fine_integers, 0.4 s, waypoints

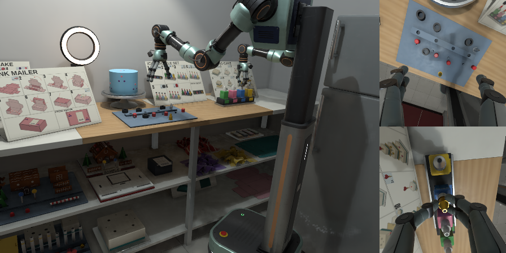R 428 -470 139, -5 1 -100, -92 38 5, 9, tips 0 -14 145, 12 12 147, -12 12 147. L 589 195 220, 0 0 -100, 0 -100 0, 126, tips 0 75 145, 12 -74 147, -12 -74 147. Base. Camera -434 1318 466, 55 -77 -32, -80 -60 6
42789,-47012,13874,17202,-25819,-554,933,0,-1427,14496,1151,1210,14661,-1151,1221,14655,58930,19503,22003,-31408,-13,18,12610,0,7512,14546,1151,-7407,14654,-1152,-7407,14654,0,0,0

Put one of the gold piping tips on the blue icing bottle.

42774,-47038,14008,17194,-25824,-553,1651,0,-1848,14512,1151,1623,14687,-1152,1620,14677,58933,19492,22002,-31409,-13,20,12610,0,7516,14543,1152,-7410,14652,-1151,-7410,14652,0,6,-2
